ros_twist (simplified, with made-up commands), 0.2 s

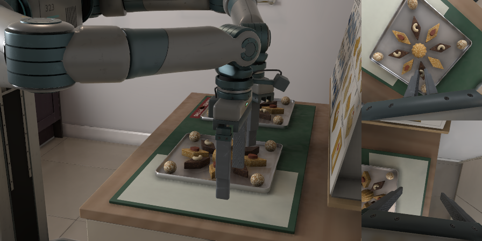R 651 -276 94, 1 0 -100, -1 -100 0, 128. L 633 16 57, 0 0 -100, -71 71 0, 17. Base. Camera 816 -1118 518, -29 90 -34, 95 31 0

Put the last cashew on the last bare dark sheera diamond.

right_twist: {linear: {x: 0.000, y: 0.000, z: 0.000}, angular: {x: 0.00, y: 0.00, z: 0.00}}
right_gripper: {position: 0.128}
left_twist: {linear: {x: 0.001, y: 0.007, z: -0.001}, angular: {x: 0.00, y: 0.00, z: 0.00}}
left_gripper: {position: 0.015}
cmd_vel: {linear: {x: 0.000, y: 0.000}, angular: {z: 0.00}}
